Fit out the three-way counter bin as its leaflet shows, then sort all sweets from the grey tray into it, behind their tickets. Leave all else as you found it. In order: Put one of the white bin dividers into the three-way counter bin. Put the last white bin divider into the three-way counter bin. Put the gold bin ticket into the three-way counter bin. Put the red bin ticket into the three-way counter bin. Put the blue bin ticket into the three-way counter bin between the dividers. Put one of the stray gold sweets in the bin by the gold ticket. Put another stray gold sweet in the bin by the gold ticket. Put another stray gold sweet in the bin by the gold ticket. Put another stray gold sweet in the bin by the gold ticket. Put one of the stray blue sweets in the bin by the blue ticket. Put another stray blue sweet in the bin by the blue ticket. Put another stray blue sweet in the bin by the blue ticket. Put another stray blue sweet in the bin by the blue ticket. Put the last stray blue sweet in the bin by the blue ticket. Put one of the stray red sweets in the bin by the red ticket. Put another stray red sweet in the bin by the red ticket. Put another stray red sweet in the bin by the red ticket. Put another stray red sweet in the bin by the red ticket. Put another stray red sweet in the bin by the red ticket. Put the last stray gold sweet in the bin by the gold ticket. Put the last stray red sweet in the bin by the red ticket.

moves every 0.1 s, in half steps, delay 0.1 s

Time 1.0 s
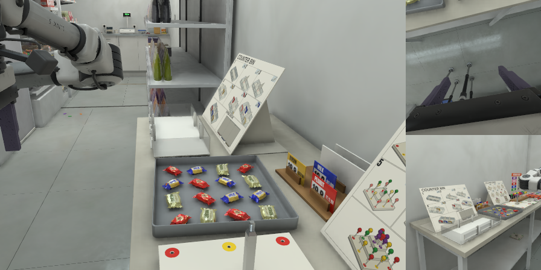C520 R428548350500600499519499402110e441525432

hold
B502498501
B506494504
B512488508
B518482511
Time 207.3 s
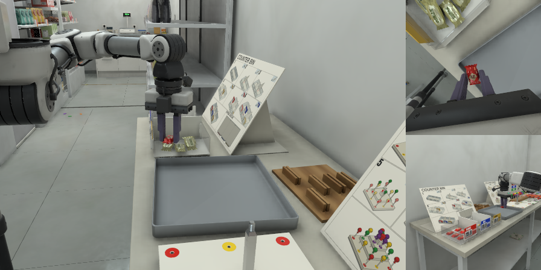C520 R477574450500600499597500475027e397522491

R480496609502486501500
R481496610502484501500
R481494610502484501500
R482494608503486499500
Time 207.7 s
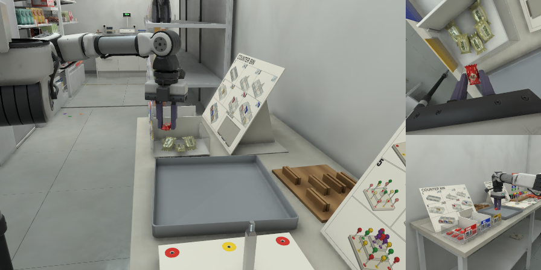C520 R473573473500600499599500486027e384524489

R480494607503486499500
R480494609500486500500
R481494610500486500500
R481494610502486501500
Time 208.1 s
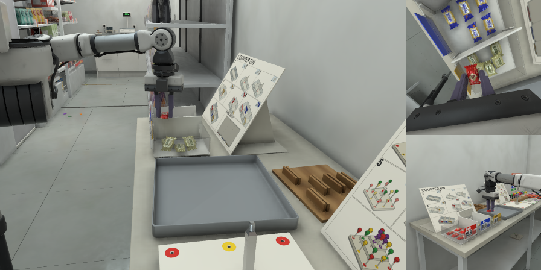C520 R469572496500600499600500496027e379525488

R481494610502486501500
R481494610502486501500
R481494610503486499500
R481494610503486499500
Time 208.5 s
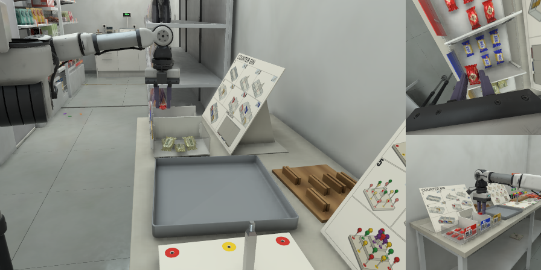C520 R465570519500600500600500506027e381525488

R481496610502486501500
R484502605502486501500
R489528578502490501500
R493552550503494499500
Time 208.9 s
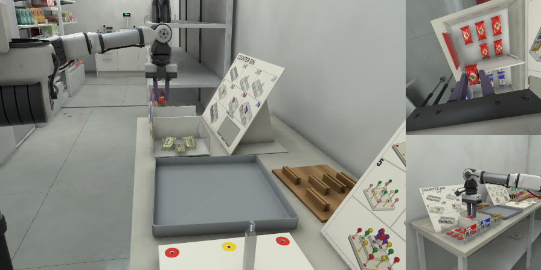C520 R461572539500600499599500515027e387525490

R499564522
R501562507
R502560501
R500558500
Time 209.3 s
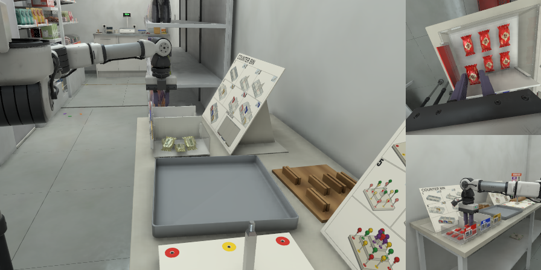C520 R461585543500600501599500516027e387532491

R501554498
R501546498
R501528498
R500510500
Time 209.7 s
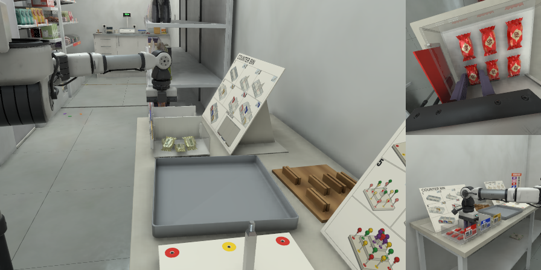C520 R461594542500600500599500516027e386536491

hold
hold
R500500500500500500510
R500500500500500500508
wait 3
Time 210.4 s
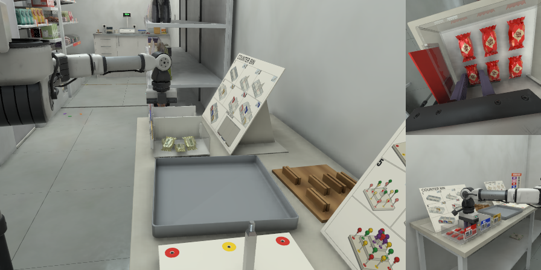C520 R461594542500600501599500516034e386537491

hold
R500488500
R500466500e502490501
R500436500
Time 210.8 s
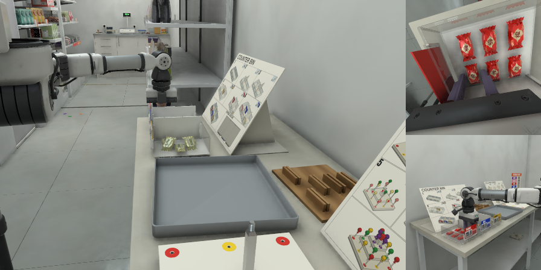C520 R461591542500600501599500516035e386536491

R500410500
R497394501
R491390500
R468402494
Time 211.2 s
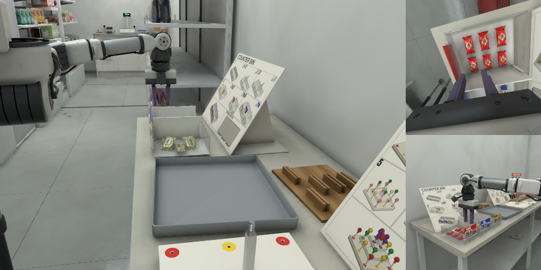C520 R460571542501600501599499516035e387525490

R435422488
R410444486e430454466
R402460484e425458462
R413470485e433472463
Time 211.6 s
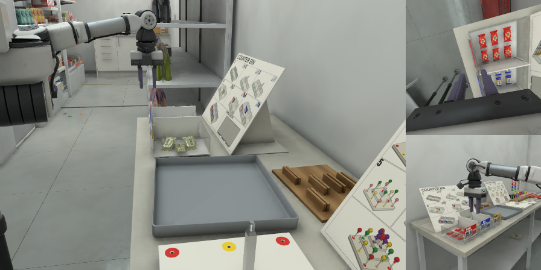C520 R444558540500600501599499516035e374516484

R431478487
R458488492
R481494498
hold
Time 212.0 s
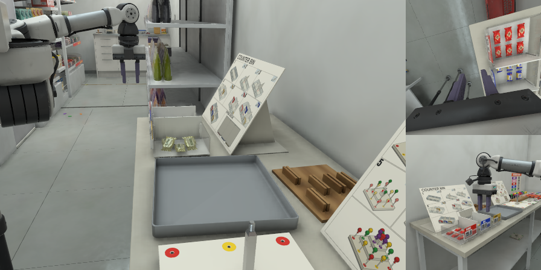C520 R434555538501600501599499516035e366515480

hold
hold
hold
hold
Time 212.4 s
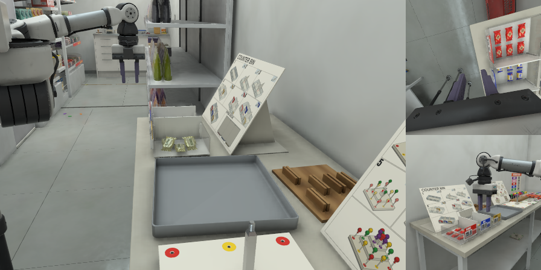C520 R434555538500600501599499516035e366515480

hold
hold
hold
hold
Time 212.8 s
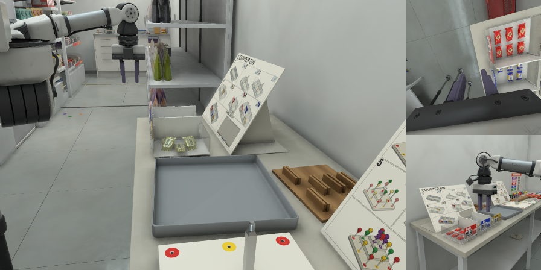C520 R434555538500600501599499516035e367515480

done
